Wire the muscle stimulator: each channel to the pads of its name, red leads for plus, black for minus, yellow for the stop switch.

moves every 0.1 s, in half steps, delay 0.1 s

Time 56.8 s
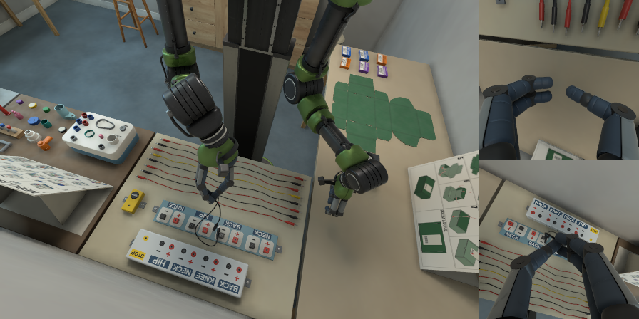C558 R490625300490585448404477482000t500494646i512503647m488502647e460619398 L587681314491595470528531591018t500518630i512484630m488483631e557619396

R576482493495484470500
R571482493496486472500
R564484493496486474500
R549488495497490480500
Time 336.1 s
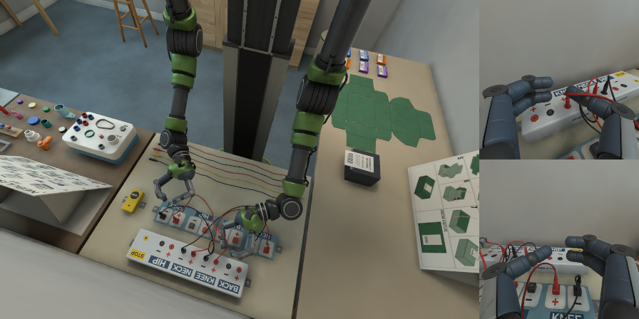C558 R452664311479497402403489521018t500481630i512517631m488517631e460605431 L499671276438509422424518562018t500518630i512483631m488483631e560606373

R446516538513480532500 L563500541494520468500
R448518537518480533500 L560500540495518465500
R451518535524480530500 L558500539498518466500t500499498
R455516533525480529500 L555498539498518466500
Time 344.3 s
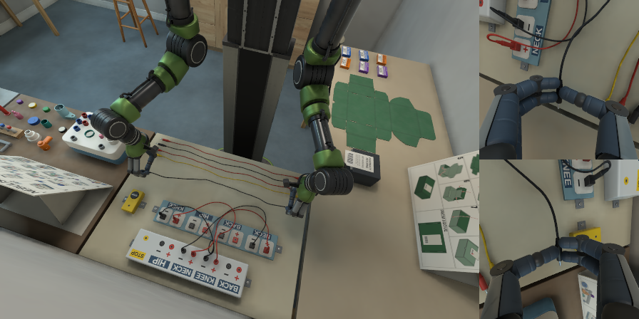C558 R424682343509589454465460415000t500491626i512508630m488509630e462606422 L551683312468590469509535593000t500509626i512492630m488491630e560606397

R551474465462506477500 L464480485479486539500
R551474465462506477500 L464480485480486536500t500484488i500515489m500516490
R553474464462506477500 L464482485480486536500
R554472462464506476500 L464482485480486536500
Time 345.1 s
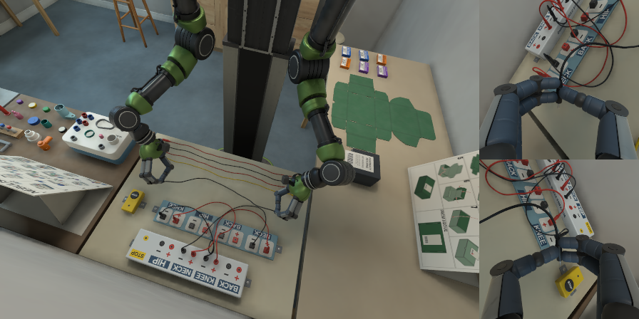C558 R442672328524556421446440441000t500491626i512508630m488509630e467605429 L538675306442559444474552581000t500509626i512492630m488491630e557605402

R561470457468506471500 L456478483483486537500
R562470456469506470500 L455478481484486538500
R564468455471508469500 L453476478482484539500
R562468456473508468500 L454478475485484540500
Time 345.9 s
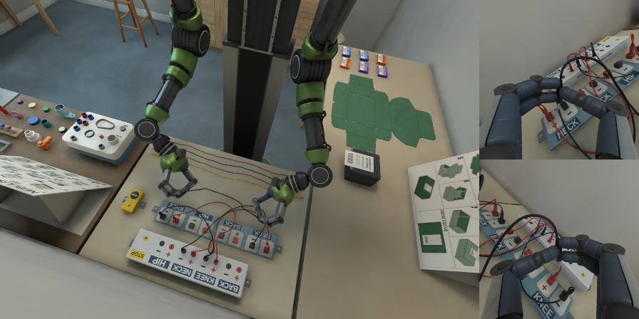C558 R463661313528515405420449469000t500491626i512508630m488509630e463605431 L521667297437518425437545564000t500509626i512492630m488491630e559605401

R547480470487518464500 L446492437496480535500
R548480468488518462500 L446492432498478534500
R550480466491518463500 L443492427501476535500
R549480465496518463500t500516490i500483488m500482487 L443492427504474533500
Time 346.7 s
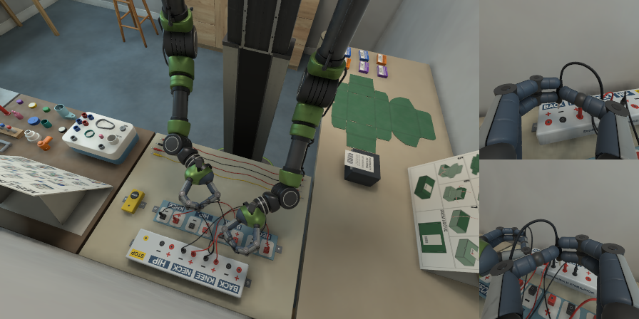C558 R477655301509497400402483492000t500491627i512508630m488509630e455606427 L504664274456496410411516542000t500509626i512492630m488491630e561607379

R504522476509514485500t500518486i500484489m500483489 L487522472513482509500
R501522487507508493500 L495522484512488504500
R500514496 L499514494
R500508500502500499500 L499506498
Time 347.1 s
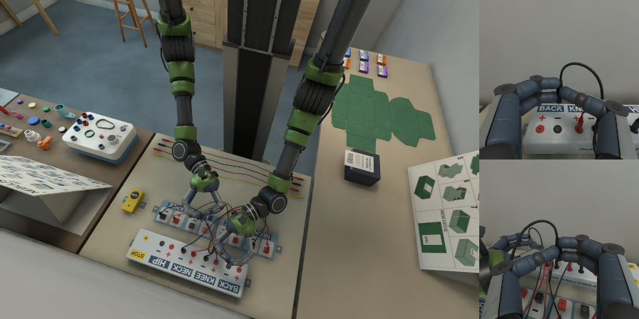C558 R479658295497503400400497503000t500491627i512508631m488509631e455607422 L500668266470501405405505530000t500509626i512492630m488491630e557606372

hold
hold
hold
hold
R499504503 L501504502
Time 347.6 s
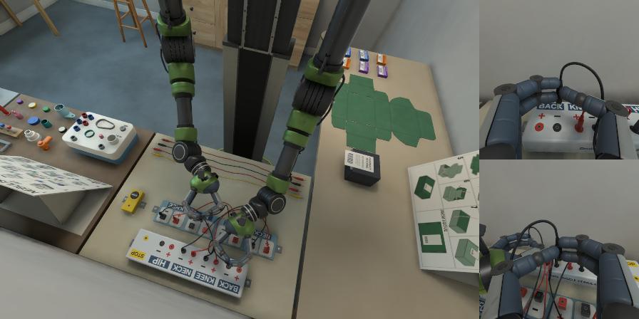C558 R479659295497504400400497503000t500491627i512508631m488509631e455607421 L500669266471503404404505529000t500509626i512492630m488491630e557606371

R499516503e500518500 L501516502e500518500
R501534502e500536500 L501534502e500536500
R501548502e500550500 L499548503e500552500
R501552502e500554500 L499552503e500554500
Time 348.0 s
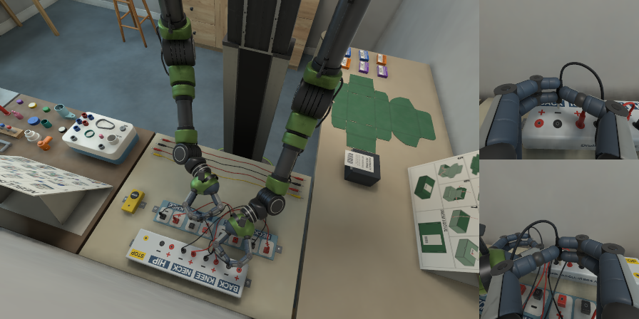C558 R479663295497504400400497503000t500491627i512508631m488509631e455609421 L500673266471503404404505529000t500509626i512492630m488491630e557608371

R501544502e499548503 L499544503e501548502
R501528502e499532503 L501528502e501532502
hold
hold
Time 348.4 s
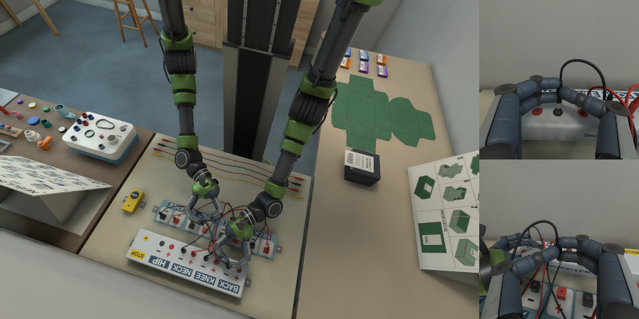C558 R479670295497504400400497503000t500491627i512508631m488509631e455617421 L500680266471503404404505529000t500509626i512492630m488491630e557617371

hold
hold
L500504507495502503500
L503506512490500506500
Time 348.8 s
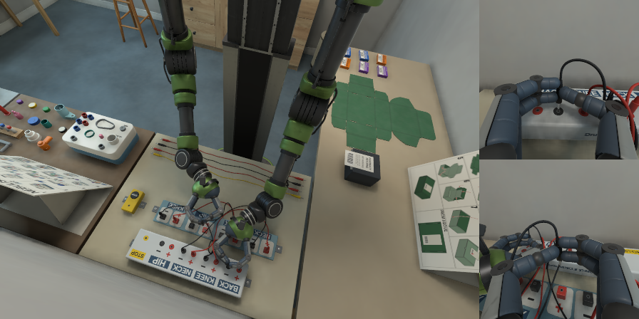C558 R479670295497504400400497503000t500491627i512508631m488509631e455618421 L500680266471503404404505529000t500509626i512492630m488491630e557617371

L504508510490500506500
L503508501
L499508494
L497510492
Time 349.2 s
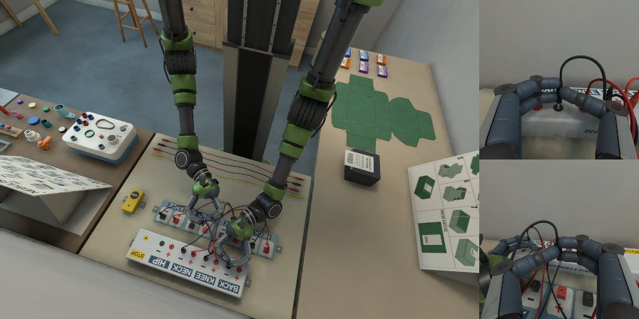C558 R479670295497504400400497503000t500491627i512508631m488509631e455618421 L500682267471497404404503529000t500509626i512492630m488491630e555616367

L499510494
L500508500
L502508503
L501510506
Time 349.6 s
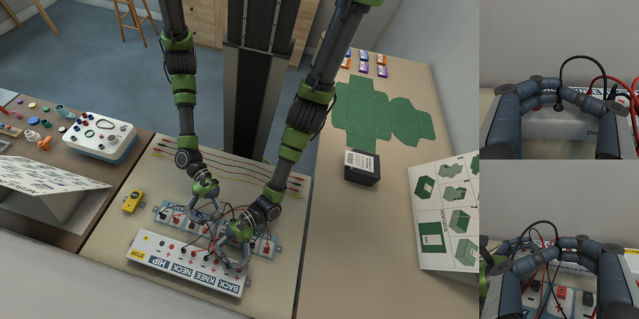C558 R479670295497504400400497503000t500491627i512508631m488509631e455618421 L500683266471497404404503529000t500509626i512492631m488491630e553615362

hold
L500508504500500500500
hold
L502504503
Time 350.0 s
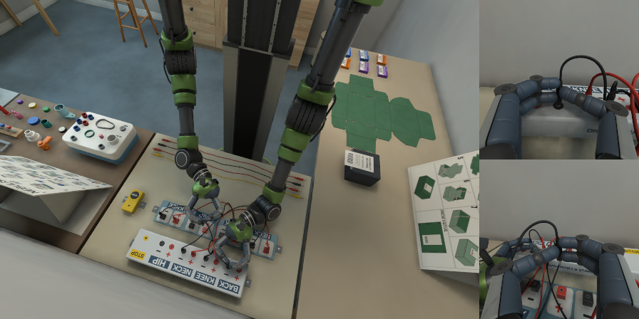C558 R479670295497504400400497503000t500491627i512508631m488509631e455618421 L500684266471496404404503529000t500509626i512492631m488491630e553615361

hold
hold
L499502503
L499502503502500499500t500488492i500511492m500511493
L499500503505500497500t500500499i500500497m500501497
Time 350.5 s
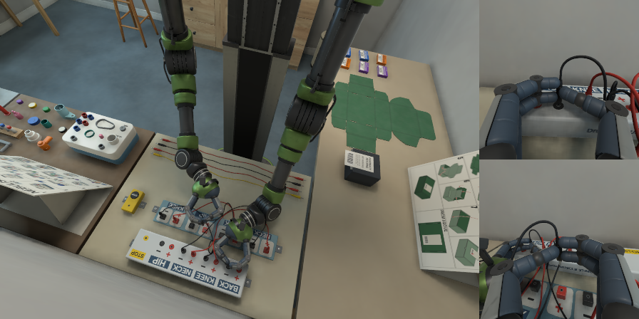C558 R479670295497503400400497503000t500491627i512508631m488509631e455618421 L500684266471496404404503529000t500509626i512492631m488491630e552615360

L498496501511500495500t500508503i500492499m500493500
L500494500516500495500t500510504i500491500m500492501
L500490500516500495500t500510504i500491501m500492501
Lt500505502i500496501m500496501
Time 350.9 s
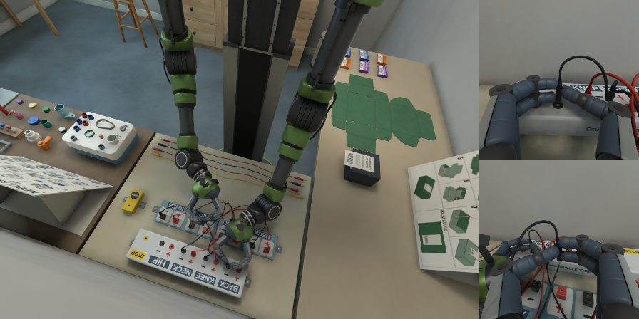C558 R479670295497504400400497503000t500491627i512508631m488509631e455618421 L500684266471502404404504529010t500514628i512487630m488487630e555616366

Lt500501500m500499500
Lt500499500
hold
hold
L502498499
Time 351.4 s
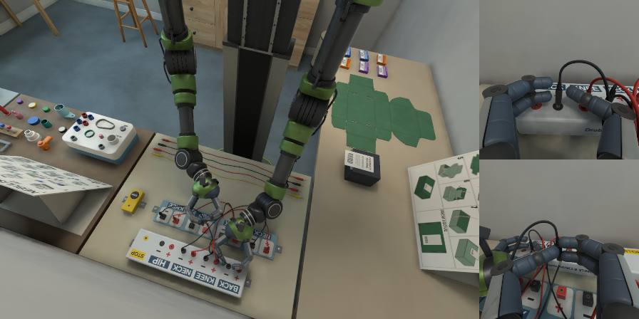C558 R479670295497504400400497503000t500491627i512508631m488509631e455618421 L500683266471507405405504530018t500518630i512483631m488483631e556617370

L501498497t500496500i500504500m500504500
Lt500495500i500505500m500505500
Lt500495500i500505500m500505500
Lt500495500i500505500m500505500
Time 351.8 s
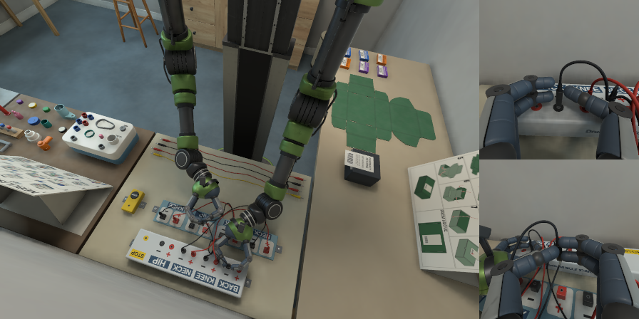C558 R479670295497504400400497503000t500491627i512508631m488509631e455618421 L500683265471507405405504530012t500515630i512486631m488486631e556617369

Lt500495500i500505500m500505500
Lt500499500i500505500m500501500
Lt500495497i500504498m500504498
Lt500486490i500510493m500511493
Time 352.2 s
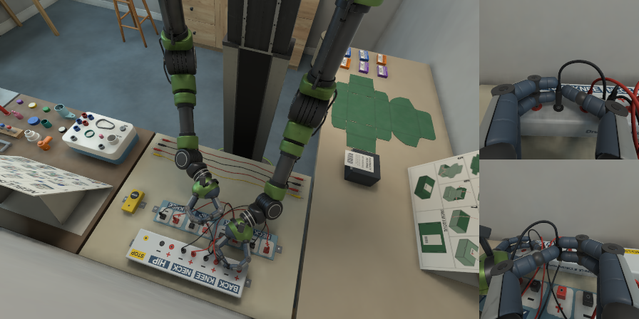C558 R479670295497504400400497503000t500491627i512508631m488509631e455618421 L500683265471507405405504530006t500512631i512490632m488489631e556617369

Lt500479483i500516489m500517489
Lt500478482i500517489m500518489
L501500502
L502502503t500480484
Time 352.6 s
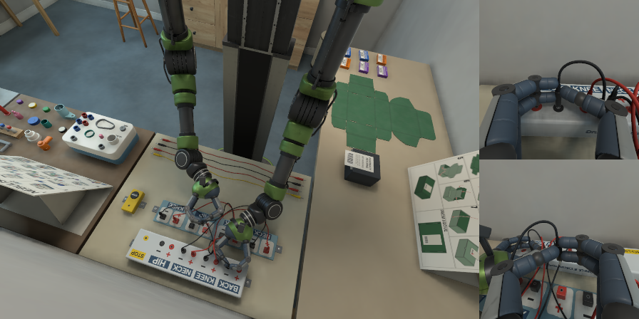C558 R479670295497504400400497503000t500491627i512508631m488509631e455618421 L500683265471507405405504530002t500509628i512491630m488490630e556617369

L504506507
L505512508
L505520508
L505526508502498499500
